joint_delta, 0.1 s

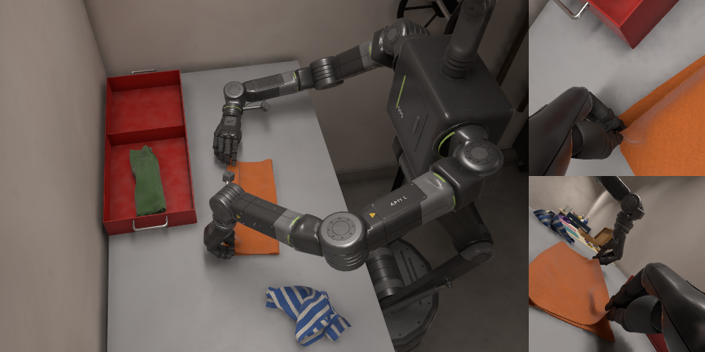R joints 30 33 -25 64 118 -70 -91, 507 -181 31, 17 63 -76, 20 74 65, 0, tips 15 45 125, 22 51 126, 5 49 126, -13 47 122, -28 49 109. L joints 80 21 -98 65 80 -68 39, 542 112 29, -46 7 -89, -88 13 46, 0, tips 12 -49 122, 22 -51 126, 4 -52 128, -13 -47 122, -27 -48 109. Torso joints 358. Base. Camera 572 825 1234, -10 -61 -79, -99 16 0

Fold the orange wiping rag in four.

R502495500489498499493500t506541475i496473486m500487493r500500500l500500500 L493493502483502503494500t508467479i496525487m502517490r500499500l500499500 B500500500
